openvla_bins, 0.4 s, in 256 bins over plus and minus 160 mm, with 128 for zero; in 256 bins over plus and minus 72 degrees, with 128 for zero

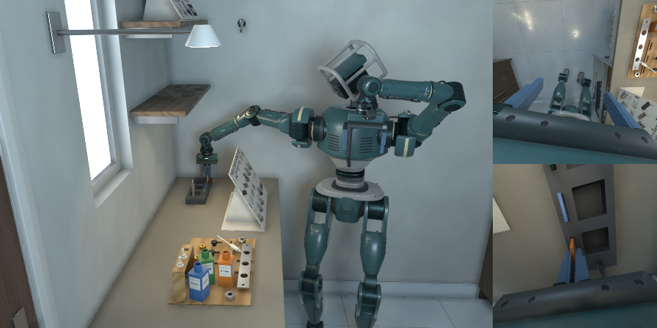R -210 61 2247, 1 94 35, -100 -1 5, 5. L 394 -55 1395, 1 94 34, -95 -10 31, 110. Base. Camera 1683, -1 -94 -34

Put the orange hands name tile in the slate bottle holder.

128 136 131 128 128 128 0 128 128 128 128 128 128 255 128 128 128
